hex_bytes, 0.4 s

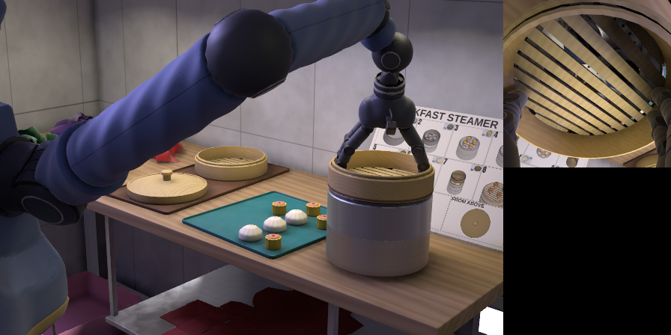R 274 426 1454, 3 95 31, -99 -1 12, 152, tips 0 -86 179, 15 89 179, -15 89 179. Base. Camera 1455, 0 28 96, 100 0 0

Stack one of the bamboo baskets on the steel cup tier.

81E7FC86D7B580472D0008007DE7E48008117F0800810801800800800
